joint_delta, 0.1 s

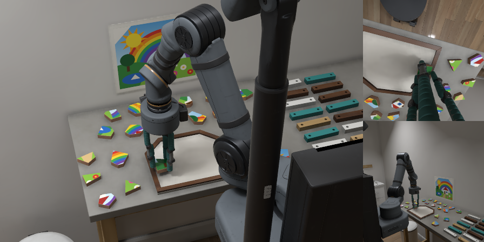R joints -49 20 21 130 -9 33 142, 413 251 824, 0 0 -100, -84 54 0, 41. Torso joints 675. Base. Camera -728 488 1947, 74 -19 -64, -27 -96 -2

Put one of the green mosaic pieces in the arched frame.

R499502507503503488502491 B500500500
